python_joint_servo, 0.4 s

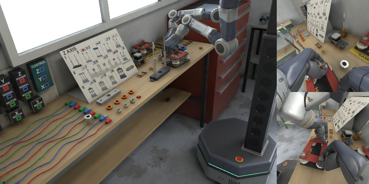R joints -21 43 15 40 36 -93 -57, 462 55 80, -51 12 -85, 23 97 0, 6, tips 14 30 125, 16 59 126, 6 43 74, -10 40 66, -22 39 60. L joints -60 10 39 92 -45 -86 99, 471 157 79, 30 -9 -95, -28 -96 0, 6, tips 15 -31 124, 16 -61 126, 6 -44 74, -10 -40 66, -21 -39 59. Torso joints 670. Base. Camera -337 1414 698, 56 -65 -51, -79 -61 -8
right.servo_j([-0.364, 0.759, 0.264, 0.696, 0.623, -1.618, -0.994])
right.gripper.move(0.006)
right.move_thumb(0.014, 0.030, 0.125)
right.move_index(0.016, 0.059, 0.126)
right.move_middle(0.006, 0.043, 0.074)
right.move_ring(-0.010, 0.040, 0.066)
right.move_little(-0.022, 0.039, 0.060)
left.servo_j([-1.049, 0.172, 0.674, 1.607, -0.781, -1.500, 1.726])
left.gripper.move(0.006)
left.move_thumb(0.015, -0.031, 0.124)
left.move_index(0.016, -0.061, 0.126)
left.move_middle(0.006, -0.044, 0.074)
left.move_ring(-0.010, -0.040, 0.066)
left.move_little(-0.021, -0.039, 0.059)
torso.move(0.670)
base.move(0.000, 0.000, 0.000)

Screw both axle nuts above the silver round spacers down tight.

right.servo_j([-0.430, 0.566, 0.338, 1.006, 0.644, -1.508, -0.742])
right.gripper.move(0.000)
right.move_thumb(0.016, 0.044, 0.121)
right.move_index(0.018, 0.047, 0.121)
right.move_middle(0.006, 0.043, 0.071)
right.move_ring(-0.010, 0.040, 0.063)
right.move_little(-0.020, 0.039, 0.057)
left.servo_j([-1.024, 0.037, 0.665, 1.720, -0.602, -1.333, 1.474])
left.gripper.move(0.000)
left.move_thumb(0.016, -0.042, 0.121)
left.move_index(0.018, -0.049, 0.122)
left.move_middle(0.006, -0.044, 0.071)
left.move_ring(-0.010, -0.040, 0.062)
left.move_little(-0.021, -0.040, 0.056)
